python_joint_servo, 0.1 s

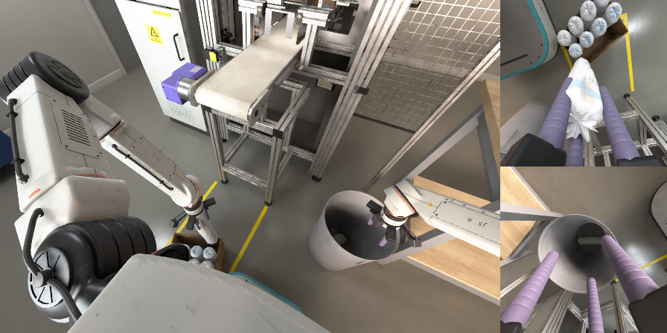R joints 92 46 58 103 49 83 -57, 570 -275 628, 6 -23 -97, -99 -11 -4, 78. L joints 121 61 -2 131 -119 -40 -98, 295 369 560, -3 -1 -100, 10 100 -1, 43. Torso joints 615. Head 29 53. Camera 119 36 1364, 52 29 -80, 48 -88 0
right.servo_j([1.606, 0.797, 1.008, 1.794, 0.863, 1.442, -0.989])
right.gripper.move(0.078)
left.servo_j([2.116, 1.071, -0.036, 2.283, -2.077, -0.705, -1.708])
left.gripper.move(0.043)
torso.move(0.615)
head.move(0.501, 0.930)

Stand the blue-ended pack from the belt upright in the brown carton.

left.servo_j([2.117, 1.071, -0.037, 2.283, -2.076, -0.706, -1.707])
left.gripper.move(0.041)
